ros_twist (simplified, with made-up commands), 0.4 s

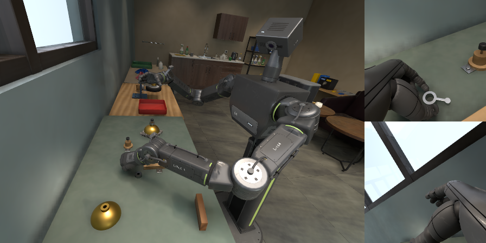R 525 -256 294, 19 97 -14, 95 -14 29, 81, tips 13 -10 103, 18 89 104, 3 90 105, -11 90 102, -24 88 86. L 638 9 18, -10 -49 -86, -98 19 0, 15, tips 13 -20 104, 13 -58 105, 6 -36 63, -8 -34 56, -18 -33 50. Base. Camera 645 559 512, -32 -83 -46, -95 30 11

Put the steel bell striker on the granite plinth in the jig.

right_twist: {linear: {x: 0.000, y: 0.000, z: 0.000}, angular: {x: 0.00, y: 0.00, z: 0.00}}
right_gripper: {position: 0.081}
right_thumb: {thumb_x: 0.000, thumb_y: 0.000, thumb_z: 0.000}
right_index: {index_x: 0.000, index_y: 0.000, index_z: 0.000}
right_middle: {middle_x: 0.000, middle_y: 0.000, middle_z: 0.000}
right_ring: {ring_x: 0.000, ring_y: 0.000, ring_z: 0.000}
right_little: {little_x: 0.000, little_y: 0.000, little_z: 0.000}
left_twist: {linear: {x: -0.001, y: 0.000, z: -0.004}, angular: {x: 0.00, y: 0.00, z: 0.00}}
left_gripper: {position: 0.008}
left_thumb: {thumb_x: 0.000, thumb_y: -0.008, thumb_z: 0.000}
left_index: {index_x: 0.001, index_y: 0.003, index_z: 0.000}
left_middle: {middle_x: 0.000, middle_y: 0.000, middle_z: 0.000}
left_ring: {ring_x: 0.000, ring_y: 0.000, ring_z: 0.000}
left_little: {little_x: 0.000, little_y: 0.000, little_z: 0.000}
cmd_vel: {linear: {x: 0.000, y: 0.000}, angular: {z: 0.000}}
